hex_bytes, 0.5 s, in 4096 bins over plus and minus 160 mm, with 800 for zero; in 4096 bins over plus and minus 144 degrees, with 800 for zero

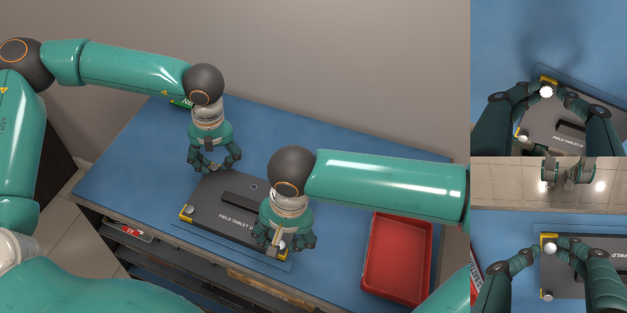R 66 648 292, 0 100 0, -94 0 33, 24, tips 0 -21 145, 12 20 147, -12 20 147. L -66 648 478, 1 100 1, 100 -1 -5, 23, tips 0 20 145, 12 -20 147, -12 -20 146. Base. Camera 700, -3 79 61, 100 4 0

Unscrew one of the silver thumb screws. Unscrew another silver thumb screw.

8238177FE8057FEB7ACE68008008008008008008008008007E67E47FE8067FBB77D06800800800800800800800800800800800800
